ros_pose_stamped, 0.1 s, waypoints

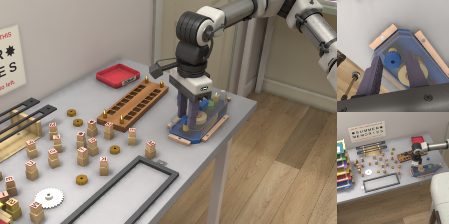R 576 210 59, 0 0 -100, 95 -31 0, 33. Camera 60 888 602, 55 -65 -53, -74 -67 5
pose: {position: {x: 0.5758, y: 0.2100, z: 0.0590}, orientation: {x: -0.808, y: -0.589, z: -0.001, w: 0.000}}
gripper: {position: 0.0333}

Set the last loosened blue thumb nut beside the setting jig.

pose: {position: {x: 0.5758, y: 0.2099, z: 0.0589}, orientation: {x: -0.806, y: -0.592, z: -0.002, w: 0.000}}
gripper: {position: 0.0135}
